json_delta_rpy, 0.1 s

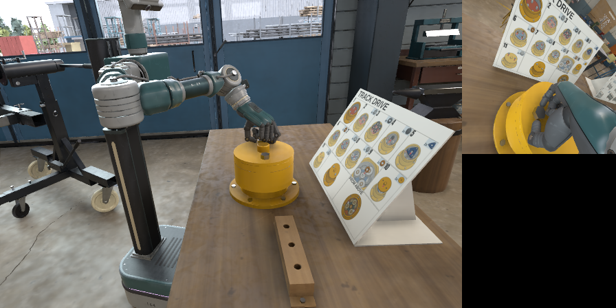R 542 -173 129, -1 -1 -100, 99 -17 -1, 17, tips 17 24 106, 17 69 108, 7 44 74, -10 40 66, -22 38 59. Base. Camera 687 -963 453, -27 87 -40, 96 27 -6

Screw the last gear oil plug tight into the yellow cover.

{"arm": {"position": {"x": 1.0, "y": 0.6, "z": -0.2}, "rotation": {"roll": 0.0, "pitch": -0.1, "yaw": 9.7}, "grip": 0.17}}
